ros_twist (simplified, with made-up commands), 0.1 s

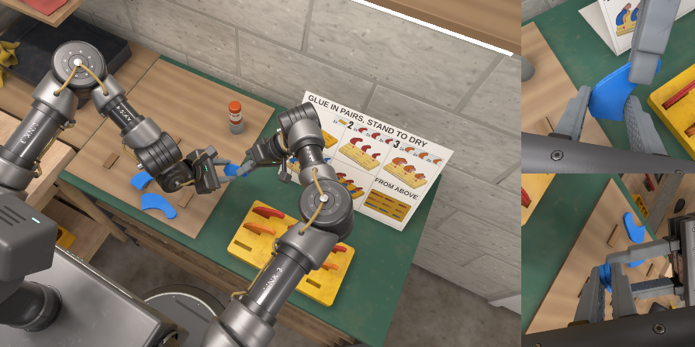R 542 -52 174, -47 52 -71, -64 35 68, 9. L 531 -9 157, 64 -34 -68, -63 -75 -22, 38. Base. Camera 160 -327 1116, 38 22 -90, 51 -86 1

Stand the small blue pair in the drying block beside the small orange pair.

right_twist: {linear: {x: 0.000, y: 0.000, z: 0.000}, angular: {x: 0.00, y: 0.00, z: 0.00}}
right_gripper: {position: 0.008}
left_twist: {linear: {x: 0.000, y: 0.000, z: 0.000}, angular: {x: 0.02, y: 0.02, z: 0.00}}
left_gripper: {position: 0.055}
cmd_vel: {linear: {x: 0.000, y: 0.000}, angular: {z: 0.00}}
